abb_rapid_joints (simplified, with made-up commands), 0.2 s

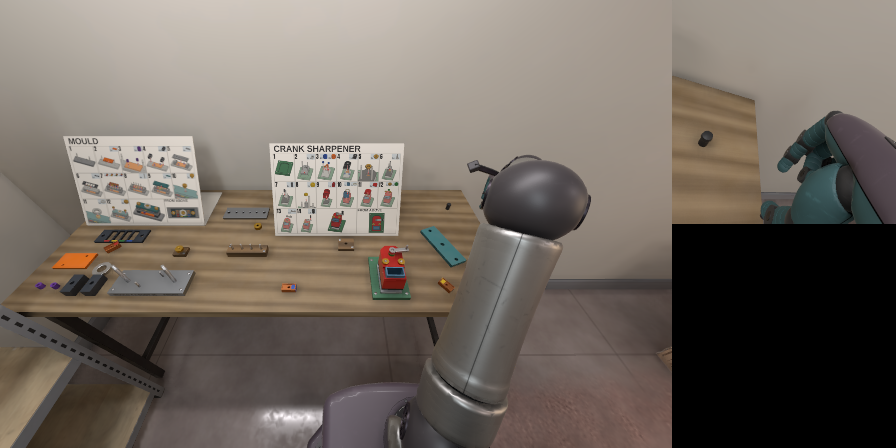R joints 23 37 -14 75 30 28 -25, 648 -321 903, 12 -2 -99, 89 -44 11, 19, tips 15 22 124, 15 68 126, 6 44 74, -10 40 66, -21 39 60. Torso joints 529. Base. Head 0 45. Camera 24 153 1417, 71 0 -71, 0 -100 0
MoveAbsJ [22.7,37.3,-14.2,74.9,29.7,27.7,-25.2], v10, fine, tool0;
g_MoveTo 18.9;
Set_thumb [15.0,21.9,124.4];
Set_index [15.1,68.0,125.7];
Set_middle [6.4,43.6,74.3];
Set_ring [-9.8,40.1,66.3];
Set_little [-21.1,39.3,59.6];
Set_torso [528.5];
Set_base [0.0,0.0,0.0];
Set_head [0.1,44.8];

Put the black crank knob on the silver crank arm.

MoveAbsJ [14.0,47.8,-21.9,62.2,25.2,33.2,-10.9], v300, fine, tool0;
g_MoveTo 15.6;
Set_thumb [15.0,22.9,124.4];
Set_index [15.0,66.0,125.7];
Set_middle [5.4,43.6,74.3];
Set_ring [-9.8,40.1,65.3];
Set_little [-21.1,38.3,59.6];
Set_base [0.0,0.2,0.0];
